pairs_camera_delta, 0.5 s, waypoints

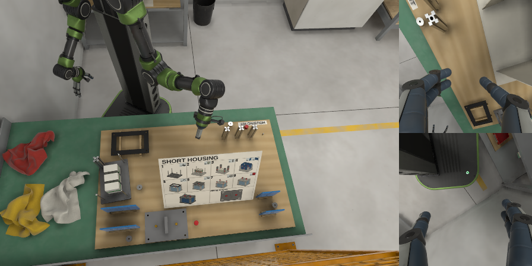R -727 -299 1619, -7 41 91, -41 82 -40, 126, tips 0 -75 146, 12 74 147, -12 74 147. L 9 -14 1143, -7 41 91, -33 85 -41, 51, tips 0 35 146, 12 -34 147, -12 -34 147. Base. Camera 2075, 7 -41 -91

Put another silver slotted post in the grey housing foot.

R: thumb thumb_x=+0 thumb_y=+0 thumb_z=+0 index index_x=+0 index_y=+0 index_z=+0 middle middle_x=+0 middle_y=+0 middle_z=+0 | L: position x=+187 y=-35 z=+45 rotation rx=+1.6 ry=-9.5 rz=-22.0 grip=-1 thumb thumb_x=+0 thumb_y=+0 thumb_z=+0 index index_x=+0 index_y=+0 index_z=+0 middle middle_x=+0 middle_y=+0 middle_z=+0 | base forward=+0 left=+0 turn_left=+0.0
